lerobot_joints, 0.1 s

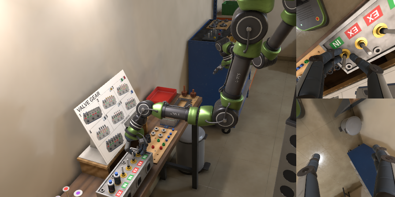R joints 20 21 71 -13 -113 -19, 559 -414 959, 27 -10 -96, 96 -1 27, 126, tips 0 -75 146, 12 74 147, -12 74 147. L joints 29 3 91 -26 -65 -136, 460 473 943, -2 -3 -100, 38 93 -3, 18, tips 0 18 146, 12 -17 147, -12 -17 147. Torso joints 813. Base. Camera -413 1164 1867, 64 -58 -50, -70 -71 -8
{"right_j1.pos": 19.5, "right_j2.pos": 21.3, "right_j3.pos": 70.8, "right_j4.pos": -12.7, "right_j5.pos": -113.4, "right_j6.pos": -19.3, "right_grip.pos": 100, "right_thumb_x.pos": 0.0, "right_thumb_y.pos": -74.8, "right_thumb_z.pos": 145.6, "right_index_x.pos": 11.5, "right_index_y.pos": 73.6, "right_index_z.pos": 146.7, "right_middle_x.pos": -11.5, "right_middle_y.pos": 73.6, "right_middle_z.pos": 146.7, "left_j1.pos": 28.5, "left_j2.pos": 3.3, "left_j3.pos": 90.6, "left_j4.pos": -25.8, "left_j5.pos": -65.1, "left_j6.pos": -135.8, "left_grip.pos": 14, "left_thumb_x.pos": 0.0, "left_thumb_y.pos": 18.2, "left_thumb_z.pos": 145.5, "left_index_x.pos": 11.5, "left_index_y.pos": -16.8, "left_index_z.pos": 146.9, "left_middle_x.pos": -11.5, "left_middle_y.pos": -16.8, "left_middle_z.pos": 146.7, "t1.pos": 812.9, "forward.pos": 0.0, "left.pos": 0.0, "turn_left.pos": 0.0}

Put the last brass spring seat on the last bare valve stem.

{"right_j1.pos": 19.5, "right_j2.pos": 21.2, "right_j3.pos": 70.8, "right_j4.pos": -12.7, "right_j5.pos": -113.4, "right_j6.pos": -19.3, "right_grip.pos": 100, "right_thumb_x.pos": 0.0, "right_thumb_y.pos": -74.8, "right_thumb_z.pos": 145.6, "right_index_x.pos": 11.5, "right_index_y.pos": 73.6, "right_index_z.pos": 146.7, "right_middle_x.pos": -11.5, "right_middle_y.pos": 73.6, "right_middle_z.pos": 146.7, "left_j1.pos": 28.6, "left_j2.pos": 3.3, "left_j3.pos": 93.6, "left_j4.pos": -25.2, "left_j5.pos": -67.7, "left_j6.pos": -137.3, "left_grip.pos": 16, "left_thumb_x.pos": 0.0, "left_thumb_y.pos": 20.7, "left_thumb_z.pos": 146.2, "left_index_x.pos": 11.5, "left_index_y.pos": -17.2, "left_index_z.pos": 147.1, "left_middle_x.pos": -11.5, "left_middle_y.pos": -17.2, "left_middle_z.pos": 146.8, "t1.pos": 812.9, "forward.pos": 0.0, "left.pos": -0.1, "turn_left.pos": 0.0}
